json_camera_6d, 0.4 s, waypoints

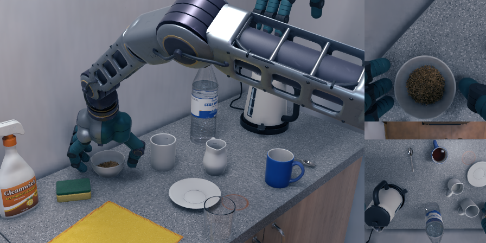R 308 -289 1372, -2 89 45, -71 31 -64, 202, tips 0 -119 232, 37 116 235, 0 116 235, -37 116 235. L -224 111 1508, -6 61 79, 99 11 -1, 114, tips 0 73 232, 37 -70 235, 0 -70 235, -37 -70 235. Camera 840, 2 -89 -45
{"right": {"position": [0.308, -0.289, 1.372], "rotation": [0.706, 0.332, -0.626, -0.708, 0.306, -0.636], "gripper": 0.202, "thumb": [0.000, -0.119, 0.232], "index": [0.037, 0.116, 0.235], "middle": [0.000, 0.116, 0.235], "ring": [-0.037, 0.116, 0.235]}, "left": {"position": [-0.224, 0.111, 1.508], "rotation": [0.089, -0.783, 0.615, 0.994, 0.108, -0.006], "gripper": 0.114, "thumb": [0.000, 0.073, 0.232], "index": [0.037, -0.070, 0.235], "middle": [0.000, -0.070, 0.235], "ring": [-0.037, -0.070, 0.235]}}

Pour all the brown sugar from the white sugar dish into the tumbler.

{"right": {"position": [0.308, -0.289, 1.372], "rotation": [0.706, 0.333, -0.626, -0.708, 0.306, -0.636], "gripper": 0.202, "thumb": [0.000, -0.119, 0.232], "index": [0.037, 0.116, 0.235], "middle": [0.000, 0.116, 0.235], "ring": [-0.037, 0.116, 0.235]}, "left": {"position": [-0.224, 0.114, 1.510], "rotation": [0.076, -0.780, 0.622, 0.995, 0.097, 0.000], "gripper": 0.090, "thumb": [0.000, 0.059, 0.232], "index": [0.037, -0.056, 0.235], "middle": [0.000, -0.056, 0.235], "ring": [-0.037, -0.056, 0.235]}}
